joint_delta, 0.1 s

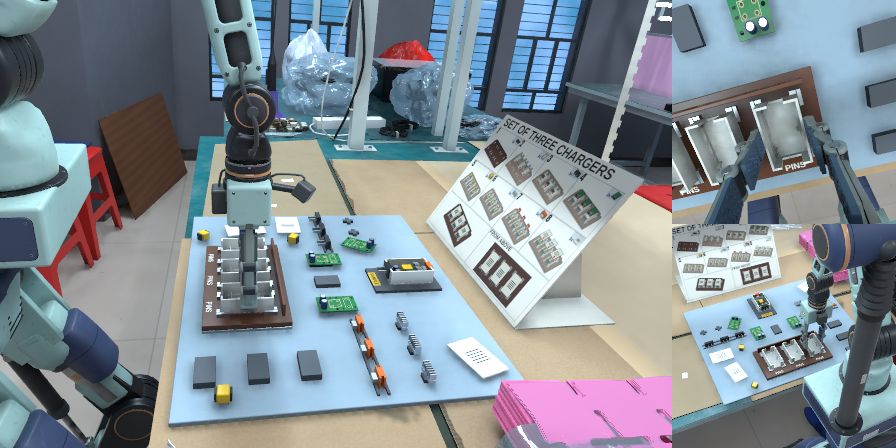R joints 7 29 3 138 -7 13 5, 346 -22 59, 0 0 -100, -4 -100 0, 49. Torso joints 350. Base. Camera 290 -722 489, 24 88 -41, 97 -23 8

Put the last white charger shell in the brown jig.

R499502499500500498500515 B500500500
